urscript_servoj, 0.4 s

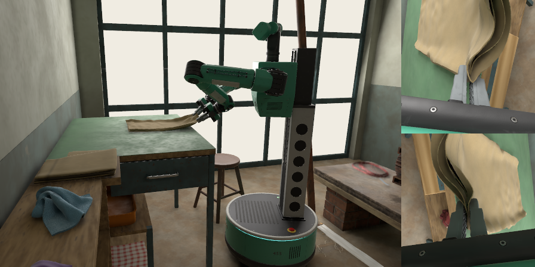R joints 68 69 -91 133 32 -30 -32, 509 -167 862, 59 60 -55, 54 21 81, 7. L joints 98 2 -121 127 -148 97 57, 472 -36 857, 83 -5 -55, -55 -21 -81, 5. Torso joints 553. Base. Camera 331 1747 1225, 7 -97 -25, -100 -8 1
servoj([1.1809, 1.1989, -1.5864, 2.3244, 0.5628, -0.5251, -0.5541]) # right
rq_move(239) # right
servoj([1.7175, 0.0318, -2.1202, 2.2147, -2.5858, 1.6867, 0.9931]) # left
rq_move(243) # left
set_torso([0.553])
set_base([0.000, 0.000, 0.0000])

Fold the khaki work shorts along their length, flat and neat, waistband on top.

servoj([1.3119, 1.2422, -1.5880, 2.3913, 0.7725, -0.5956, -0.6373]) # right
rq_move(245) # right
servoj([1.7780, 0.0385, -2.0208, 2.2657, -2.4706, 1.7081, 0.9689]) # left
rq_move(254) # left
set_base([0.000, 0.000, -0.0005])
